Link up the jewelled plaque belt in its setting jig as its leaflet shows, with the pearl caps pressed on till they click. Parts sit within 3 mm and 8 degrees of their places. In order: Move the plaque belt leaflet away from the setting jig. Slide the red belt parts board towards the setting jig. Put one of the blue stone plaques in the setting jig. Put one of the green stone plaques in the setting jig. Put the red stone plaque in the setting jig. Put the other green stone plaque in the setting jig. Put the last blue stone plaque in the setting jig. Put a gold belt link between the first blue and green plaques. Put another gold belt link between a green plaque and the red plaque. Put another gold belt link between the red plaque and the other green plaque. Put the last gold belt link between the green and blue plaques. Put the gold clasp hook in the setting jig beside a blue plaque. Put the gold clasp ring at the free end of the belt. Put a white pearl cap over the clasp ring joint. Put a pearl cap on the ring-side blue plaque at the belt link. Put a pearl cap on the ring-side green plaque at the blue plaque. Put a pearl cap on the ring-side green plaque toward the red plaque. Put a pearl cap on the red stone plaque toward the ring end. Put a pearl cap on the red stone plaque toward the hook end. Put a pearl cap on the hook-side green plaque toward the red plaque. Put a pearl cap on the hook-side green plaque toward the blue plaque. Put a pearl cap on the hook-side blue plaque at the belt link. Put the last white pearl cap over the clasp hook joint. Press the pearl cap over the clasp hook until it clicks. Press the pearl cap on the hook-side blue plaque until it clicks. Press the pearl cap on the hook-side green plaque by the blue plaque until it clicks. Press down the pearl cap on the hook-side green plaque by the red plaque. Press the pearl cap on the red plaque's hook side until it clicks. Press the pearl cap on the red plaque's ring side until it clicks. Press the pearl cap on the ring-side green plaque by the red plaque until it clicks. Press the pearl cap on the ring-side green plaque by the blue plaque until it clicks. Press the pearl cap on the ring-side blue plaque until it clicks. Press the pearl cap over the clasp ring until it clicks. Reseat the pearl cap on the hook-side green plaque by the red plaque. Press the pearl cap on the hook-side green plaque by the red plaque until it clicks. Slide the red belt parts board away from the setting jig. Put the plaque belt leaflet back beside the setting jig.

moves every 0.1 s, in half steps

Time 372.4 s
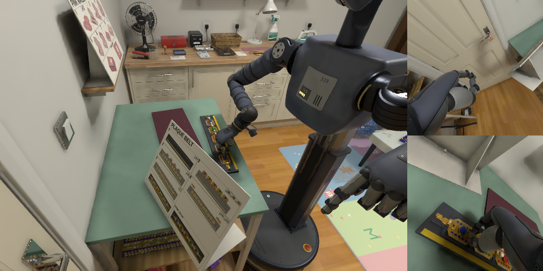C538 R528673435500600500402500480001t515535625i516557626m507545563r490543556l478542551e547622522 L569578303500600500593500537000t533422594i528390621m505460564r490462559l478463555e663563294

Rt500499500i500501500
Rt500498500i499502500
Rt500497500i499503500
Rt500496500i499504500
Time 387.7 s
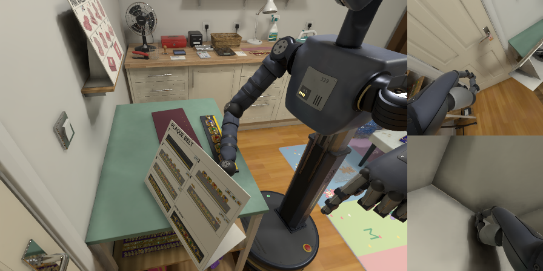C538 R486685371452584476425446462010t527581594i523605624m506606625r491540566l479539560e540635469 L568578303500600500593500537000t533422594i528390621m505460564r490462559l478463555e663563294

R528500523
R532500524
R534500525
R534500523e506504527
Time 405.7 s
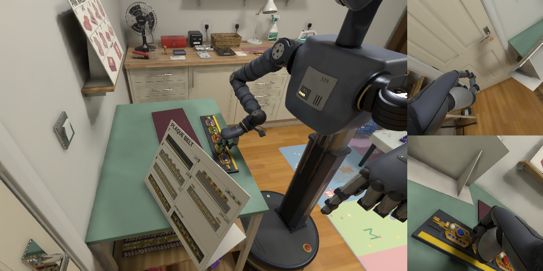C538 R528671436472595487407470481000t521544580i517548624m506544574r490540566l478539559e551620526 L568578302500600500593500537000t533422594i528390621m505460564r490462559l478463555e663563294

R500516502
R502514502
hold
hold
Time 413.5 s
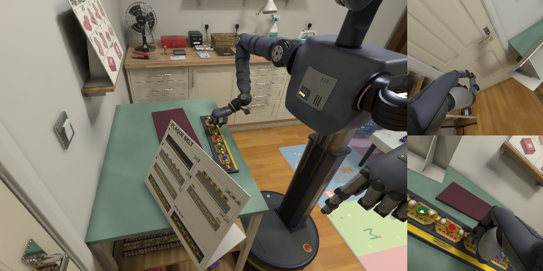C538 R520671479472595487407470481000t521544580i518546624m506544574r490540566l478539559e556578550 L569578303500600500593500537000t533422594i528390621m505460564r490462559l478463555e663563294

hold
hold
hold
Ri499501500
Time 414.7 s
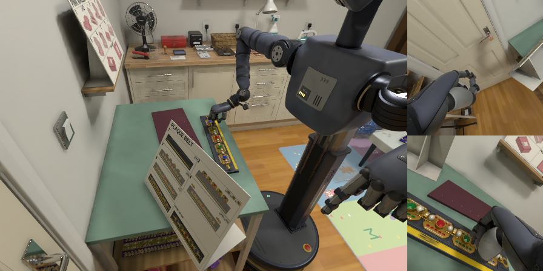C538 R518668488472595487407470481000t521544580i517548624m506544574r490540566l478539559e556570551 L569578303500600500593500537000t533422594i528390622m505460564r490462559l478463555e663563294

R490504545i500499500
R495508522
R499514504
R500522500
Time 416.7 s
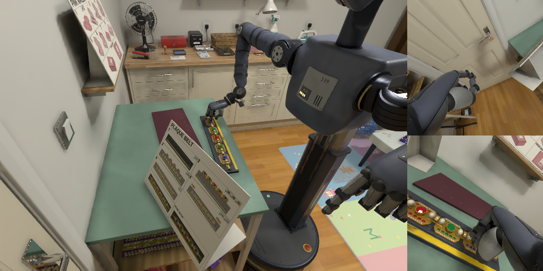C538 R515671498472595487407470481000t521544580i517547624m506544574r490540566l478539559e557565551 L569578302500600500593500537000t533422594i528390622m505460564r490462559l478463555e663563294

hold
hold
R500496500
R501482504
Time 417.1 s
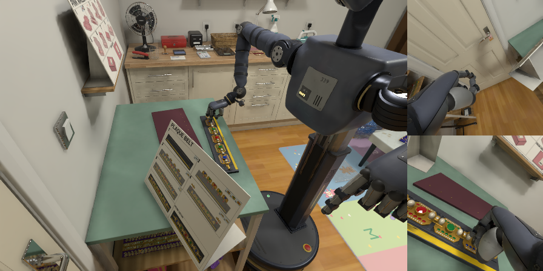C538 R516670499473595487406470481000t521544580i517548624m506544574r490540566l478539559e557564551 L569578303500600500593500537000t533422594i528390621m505460564r490462559l478463555e663563294

R495482524
R491490543e511472502
R490498556
R489500552
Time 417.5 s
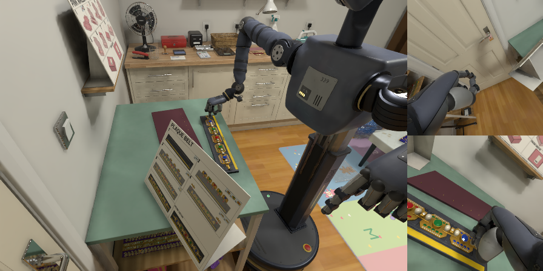C538 R514668508472595487407470481000t521544580i517548624m506544574r490540566l478539559e559559551 L569578303500600500593500537000t533422594i528390621m505460564r490462559l478463555e663563294

R493506534
R496512511
R500518500
R502522500
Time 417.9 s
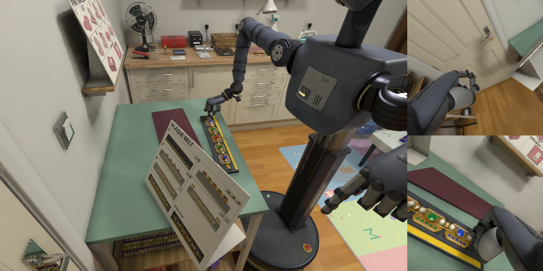C538 R513671510472595487407470481000t521544580i517548624m506544574r490540566l478539559e559559551 L568578303500600500593500537000t533422594i528390621m505460564r490462559l478463555e663563294

R502516500
hold
hold
Ri500499500
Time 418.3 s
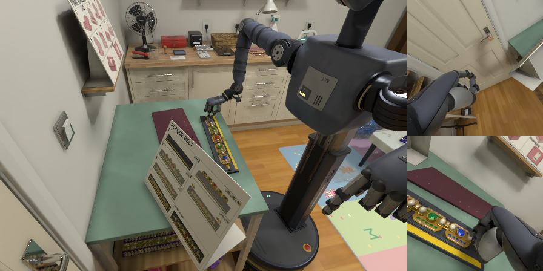C538 R513671510472595487407470481000t521544580i517548625m506544574r490540566l478539559e558560551 L569578302500600500593500537000t533422594i528390621m505460564r490462559l478463555e663563294

hold
hold
R502496500
R503480495i500501500
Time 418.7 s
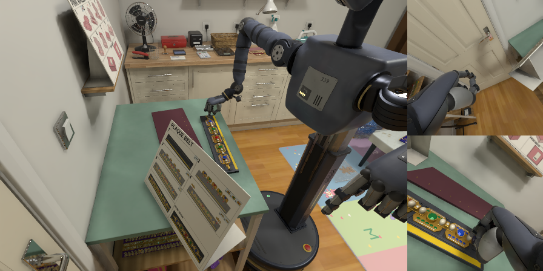C538 R513671510472595487407470481000t521544580i517547624m506544574r490540566l478539559e558560551 L569578302500600500593500537000t533422594i528390621m505460564r490462559l478463555e663563294

R503470475503502493500
R503468450507502486500
R508472426510500479500i500502501
R509476414511500477500i500502501
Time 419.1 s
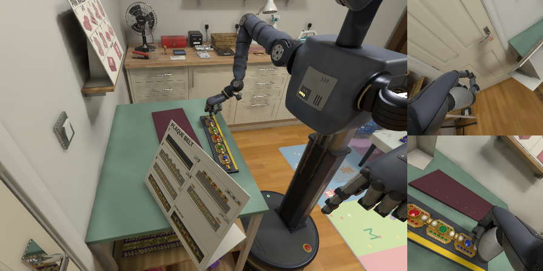C538 R515664499483598493404482480000t521544580i518546624m506544574r490540566l478539559e559555551 L569578303500600500593500537000t533422594i528390622m505460564r490462559l478463555e663563294

R511478411511500477500
R510480418511500477500
R510484434508500480500
R508490453505500487500
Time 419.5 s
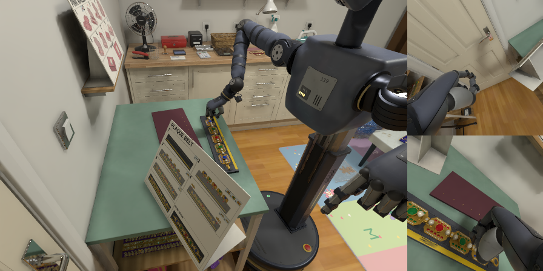C538 R517661484497600499402497480000t521544580i518547624m506544574r490540566l478539559e557561550 L568578303500600500593500537000t533422594i528390621m505460564r490462559l478463555e663563294

R505494476503500493500
hold
hold
hold
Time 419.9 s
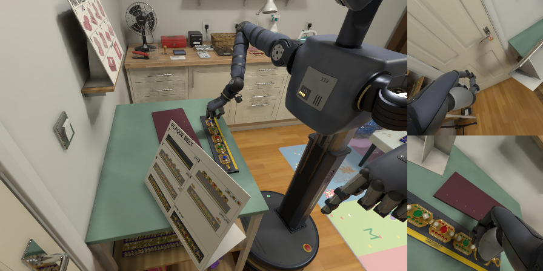C538 R518660481500600500402500480000t521544580i518547624m506544574r490540566l478539559e556564550 L568578303500600500593500537000t533422594i528390621m505460564r490462559l478463555e663563294

hold
Ri499501500
Rt500500508i498509503
Rt498492529i497528504
Rt495468543i496544503
Rt495449534i499549497
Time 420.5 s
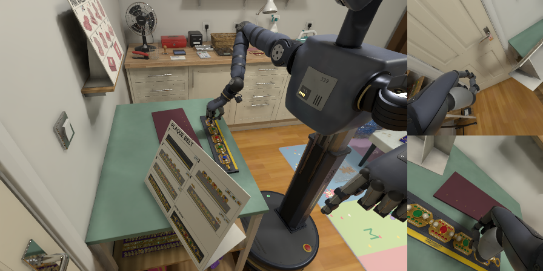C538 R518660481500600500402500480005t519536609i515570629m506544574r490540566l478539559e556564550 L568578303500600500593500537000t533422594i528390622m505460564r490462559l478463555e663563294

Rt497454515i501536495l501500500
Rt499472500
Rt499488497
Rt500495499i500504499
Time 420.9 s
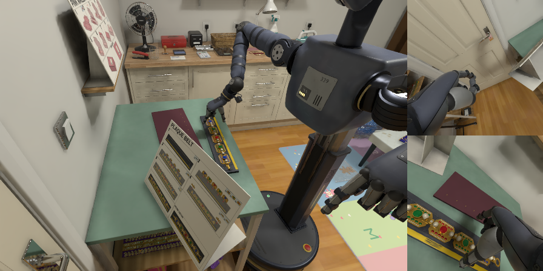C538 R518660481500600500402500480069t515490624i516603625m506544574r490540566l479539559e556564550 L568578303500600500593500537000t533422594i528390621m505460564r490462559l478463555e663563294

Rt500501500i500499500
R501502487t500513501i499490501
R505502468i499487501
R510502451t500512500i500486500
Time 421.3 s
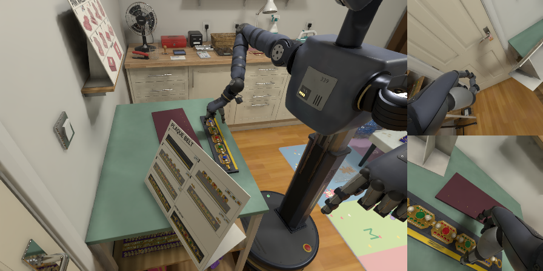C538 R518660479500600500402500480060t515496625i515597625m506544574r490540566l479539559e555568550 L568578303500600500593500537000t533422594i528390621m505460564r490462559l478463555e663563294

R513504438t500509499i500488500
R515504429t500512500i500488500
R515504429t500513500i500487500
R513504440t500512500i500488500
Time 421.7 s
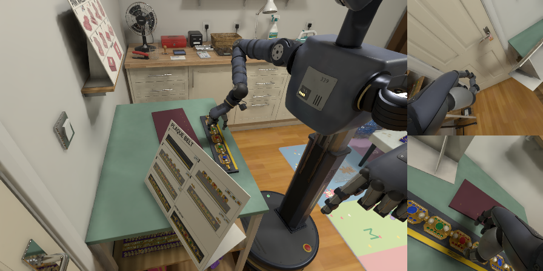C538 R521661464500600500402500480035t515512624i515579625m506544574r490540566l479539559e552587546 L568578303500600500593500537000t533422594i528390622m505460564r490462559l478463555e663563294

R510504453t500510500i500488500
R506502470t500509500i500490500
Rt500509500i500495500
Rt500499500i500497500
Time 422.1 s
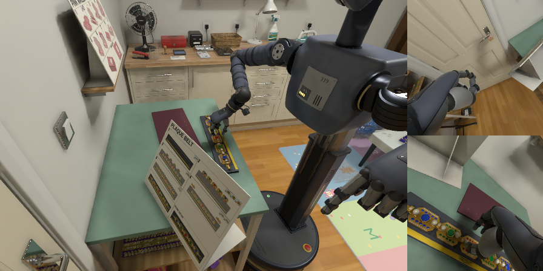C538 R522661457500600500402500480017t515524624i515567625m506544574r490540566l479539559e551597542 L568578303500600500593500537000t533422594i528390622m505460564r490462559l478463555e663563294

Rt501504499i501492498m500500498r500500498l500500499
Rt500500499i500499500m500500499r500501500l501500500
Rt500506499i500497499r500500499
R502500500502500500500t500508499i500495499m500500498r500501498l500501498
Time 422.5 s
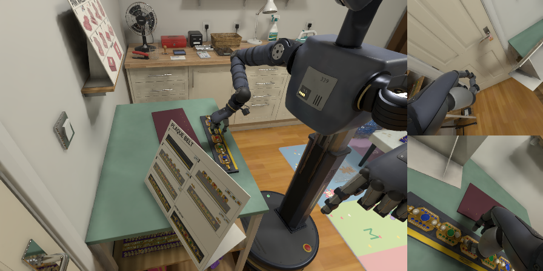C538 R522661458500600500402500480013t515526624i516564625m506544573r490540566l479539559e551597542 L568578303500600500593500537000t533422594i528390622m505460564r490462559l478463555e663563294

R501500496508502500500t500501501i500502501m500500501r500500501l500500501
R500502492517504502500i500501500r500500501l500500501
R499504488525504503500t499498501i499505501
R501506485531506503500
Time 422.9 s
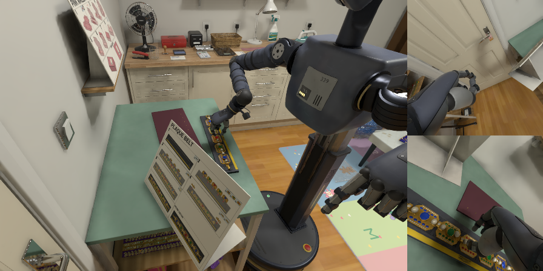C538 R523662457499599511402501482011t515528624i516564625m506544574r490540566l479539560e549606537 L568578303500600500593500537000t533422594i528390622m505460564r490462559l478463555e663563294

R503506485534506505500t500501500
R503506485534506505500
R503506487530504504500
R500504480524502505500e513564440
